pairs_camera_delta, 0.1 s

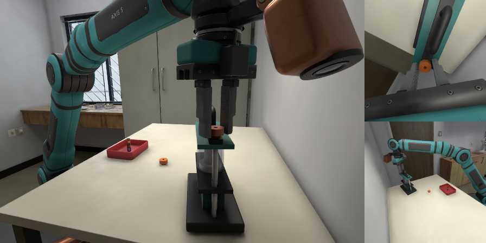R 52 9 292, 1 98 22, 88 -11 46, 31. Camera 1090, -2 -98 -22

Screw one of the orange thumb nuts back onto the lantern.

position x=+0 y=+0 z=+0 rotation rx=-1.0 ry=-38.0 rz=-8.8
